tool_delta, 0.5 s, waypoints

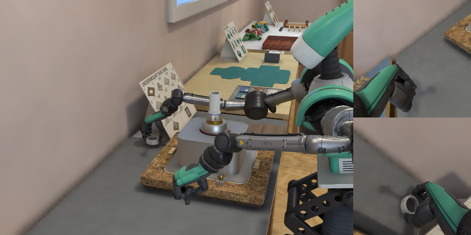R -102 714 1609, 1 100 0, -95 1 31, 48, tips 15 17 124, 21 80 126, 3 81 126, -12 73 122, -27 75 110. L 31 609 949, -1 100 0, 98 1 -21, 0, tips 22 -44 81, 17 -48 125, 6 -43 75, -10 -40 66, -22 -38 60. Base. Camera 1513, 0 36 93, 100 0 0

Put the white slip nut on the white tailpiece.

R499499482500500500485t503534490i499478496m501487497r500500500l500500500 L500500500t500500500i500500500m500500500r500500500l499500501 B500500500
